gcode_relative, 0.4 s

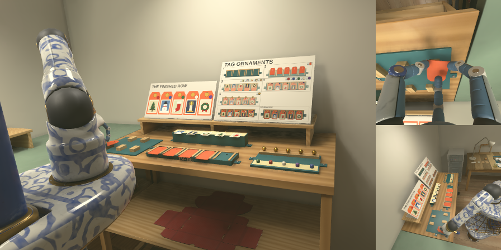R 511 377 891, 31 -4 -95, 57 81 15, 37, tips 0 -30 146, 23 17 146, -18 11 144. Base. Camera -402 -580 1248, 85 46 -24, 46 -89 -9

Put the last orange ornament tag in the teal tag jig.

G91 G1 X-5.5 Y-46.6 Z18.7 A-0.1 B0.4 C1.0 S21.8
